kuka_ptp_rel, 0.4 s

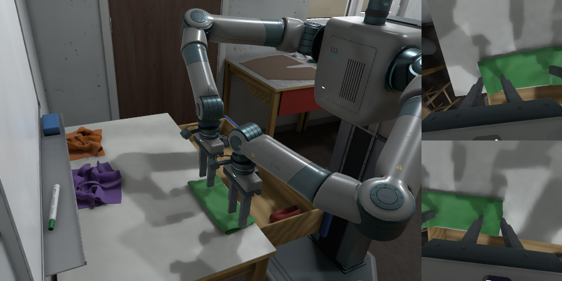R joints 97 20 -124 104 -91 58 82, 556 -83 811, -1 0 -100, 1 -100 0, 50. L joints 63 30 -76 107 68 -96 73, 549 116 810, -1 0 -100, 0 -100 0, 50. Torso joints 703. Base. Camera 961 721 1469, -40 -77 -49, -90 43 5

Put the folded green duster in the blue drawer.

R: PTP_REL {A1 -0.88, A2 -0.22, A3 -0.25, A4 -0.64, A5 -0.69, A6 -0.40, A7 0.03}
L: PTP_REL {A1 0.04, A2 0.13, A3 -1.28, A4 -0.38, A5 -0.50, A6 1.31, A7 0.04}
SET_torso({t1 -1.2})
